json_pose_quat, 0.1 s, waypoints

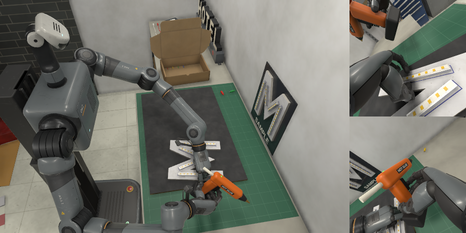R 584 -275 164, 24 88 -42, 85 -40 -34, 39, tips 17 18 124, 27 84 125, 6 63 125, -14 66 121. L 576 -136 20, 2 -7 -100, -25 97 -8, 14, tips 17 -24 107, 26 -64 109, 6 -44 68, -13 -41 60. Base. Camera 443 -714 1057, 3 68 -73, 100 -5 -1
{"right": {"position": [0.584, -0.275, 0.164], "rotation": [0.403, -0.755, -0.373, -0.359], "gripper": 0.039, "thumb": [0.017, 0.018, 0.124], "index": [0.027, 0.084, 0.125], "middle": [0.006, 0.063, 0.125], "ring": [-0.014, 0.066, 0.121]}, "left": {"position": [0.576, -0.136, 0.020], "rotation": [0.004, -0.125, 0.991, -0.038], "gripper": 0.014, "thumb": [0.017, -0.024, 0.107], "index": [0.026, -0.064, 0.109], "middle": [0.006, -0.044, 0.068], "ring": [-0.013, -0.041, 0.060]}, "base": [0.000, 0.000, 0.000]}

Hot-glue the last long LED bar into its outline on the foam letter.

{"right": {"position": [0.583, -0.275, 0.165], "rotation": [0.403, -0.754, -0.374, -0.359], "gripper": 0.023, "thumb": [0.017, 0.028, 0.123], "index": [0.028, 0.079, 0.125], "middle": [0.006, 0.056, 0.122], "ring": [-0.015, 0.067, 0.121]}, "left": {"position": [0.575, -0.135, 0.019], "rotation": [0.001, -0.119, 0.992, -0.037], "gripper": 0.019, "thumb": [0.018, -0.020, 0.107], "index": [0.026, -0.066, 0.110], "middle": [0.006, -0.045, 0.070], "ring": [-0.014, -0.041, 0.063]}}
